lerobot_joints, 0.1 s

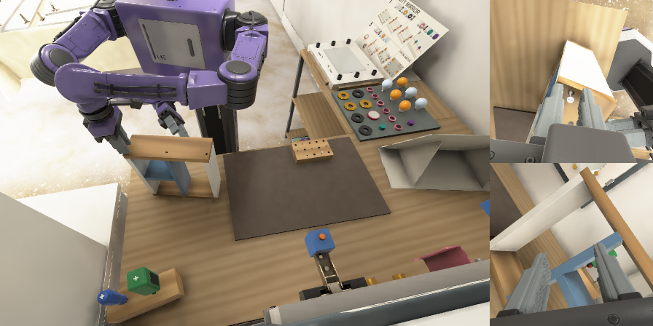R joints 96 1 32 134 -77 123 25, 326 53 184, 72 70 -1, 29 -29 91, 50. L joints 95 12 95 86 54 120 146, 479 -30 283, 0 1 -100, -92 -40 0, 20. Torso joints 827. Base. Camera 794 414 799, -54 -15 -83, -24 97 -2
{"right_j1.pos": 96.3, "right_j2.pos": 0.9, "right_j3.pos": 32.2, "right_j4.pos": 134.0, "right_j5.pos": -77.0, "right_j6.pos": 123.2, "right_j7.pos": 24.9, "right_grip.pos": 54, "left_j1.pos": 95.2, "left_j2.pos": 12.4, "left_j3.pos": 95.2, "left_j4.pos": 85.7, "left_j5.pos": 53.8, "left_j6.pos": 119.6, "left_j7.pos": 146.5, "left_grip.pos": 22, "t1.pos": 826.7, "forward.pos": 0.0, "left.pos": 0.0, "turn_left.pos": 0.0}

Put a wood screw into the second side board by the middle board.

{"right_j1.pos": 96.2, "right_j2.pos": 0.9, "right_j3.pos": 32.1, "right_j4.pos": 133.9, "right_j5.pos": -77.2, "right_j6.pos": 123.3, "right_j7.pos": 24.8, "right_grip.pos": 54, "left_j1.pos": 95.6, "left_j2.pos": 12.4, "left_j3.pos": 95.3, "left_j4.pos": 85.5, "left_j5.pos": 54.0, "left_j6.pos": 119.9, "left_j7.pos": 146.2, "left_grip.pos": 22, "t1.pos": 826.7, "forward.pos": 0.0, "left.pos": 0.0, "turn_left.pos": 0.0}
